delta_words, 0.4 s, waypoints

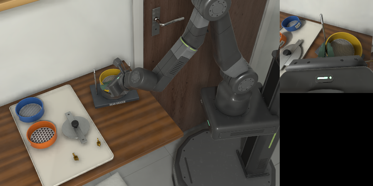R -148 1053 1037, -68 59 43, 53 0 85, 6. Base. Camera 1140, 0 73 69, 100 1 0

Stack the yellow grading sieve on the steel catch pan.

R down 11 tipaway 0 open 18 B500500500
